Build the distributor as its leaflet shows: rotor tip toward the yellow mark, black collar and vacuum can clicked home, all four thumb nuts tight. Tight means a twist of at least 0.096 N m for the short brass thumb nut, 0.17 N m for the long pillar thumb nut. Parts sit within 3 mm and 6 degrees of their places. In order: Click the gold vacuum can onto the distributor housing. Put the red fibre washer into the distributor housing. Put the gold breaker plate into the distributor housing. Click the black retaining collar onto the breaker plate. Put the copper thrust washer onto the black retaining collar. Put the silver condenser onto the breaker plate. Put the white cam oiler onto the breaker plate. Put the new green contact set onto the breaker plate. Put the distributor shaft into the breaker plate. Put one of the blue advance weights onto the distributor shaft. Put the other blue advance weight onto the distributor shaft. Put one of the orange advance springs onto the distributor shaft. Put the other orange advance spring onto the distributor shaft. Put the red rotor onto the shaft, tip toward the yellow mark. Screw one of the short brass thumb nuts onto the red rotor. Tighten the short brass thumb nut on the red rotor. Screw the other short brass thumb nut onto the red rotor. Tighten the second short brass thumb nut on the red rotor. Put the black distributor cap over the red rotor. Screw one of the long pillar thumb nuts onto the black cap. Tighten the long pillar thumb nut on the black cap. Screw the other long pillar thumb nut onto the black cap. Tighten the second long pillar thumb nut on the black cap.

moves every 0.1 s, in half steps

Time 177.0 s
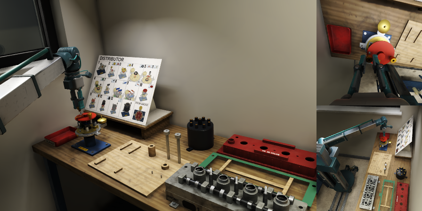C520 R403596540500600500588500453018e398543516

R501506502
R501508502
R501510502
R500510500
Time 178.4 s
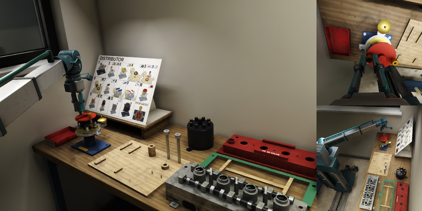C520 R404599540500600500585500448018e398546516

R500504500502634499500
R499504498500654500500
R499504498500662500500
R499504498500664500500
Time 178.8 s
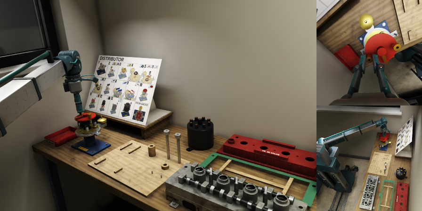C520 R404600540501600500527500404018e398546516

R499504498500664500500
R499504498500664500500
R499504498500664500500
R499504498500664500500
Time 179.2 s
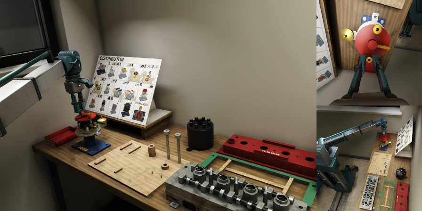C520 R403600540501600500443500418018e398547516

R499504498500664500500
R500504497500666500500
R500504497500666503500
R500504497500666503500
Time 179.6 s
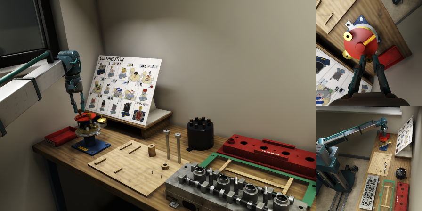C520 R403600540501600500400501492018e398547516

R499504498498664501500
R499504498498664501500
R499504498500664500500
R500502497500666500500
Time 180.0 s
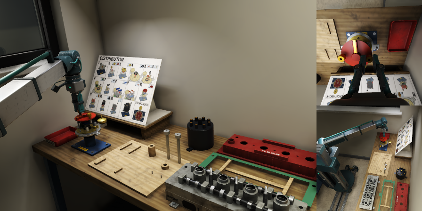C520 R403600540500600500430500571018e398547516

R500502497500666500500
R500502497500666500500
R500502497498664501500
R500502497498664501500
